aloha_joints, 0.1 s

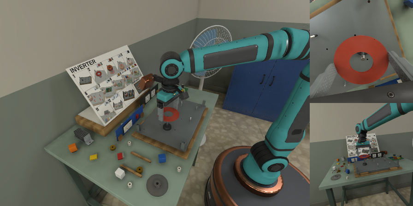R joints -47 -2 104 0 79 40, 449 416 947, 0 0 -100, -13 99 0, 98. Base. Camera 77 818 1385, 62 -53 -58, -66 -75 -1
[-0.823, -0.043, 1.811, -0.005, 1.371, 0.698, 0.89, 0.000, 0.000, 0.000]

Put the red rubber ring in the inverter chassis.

[-0.824, -0.040, 1.824, -0.005, 1.355, 0.699, 0.76, 0.000, 0.000, 0.000]
